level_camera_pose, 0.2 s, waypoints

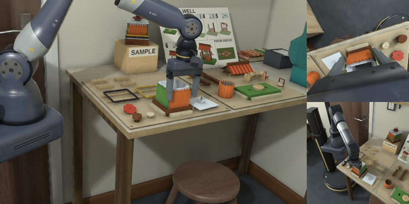R 126 434 1099, 0 100 -2, -87 -1 -49, 88. Base. Camera 507, 3 39 92, 100 -7 0
R531609525500600498413499451088 B500500500

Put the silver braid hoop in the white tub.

R531607525500600498413499451088 B501501500
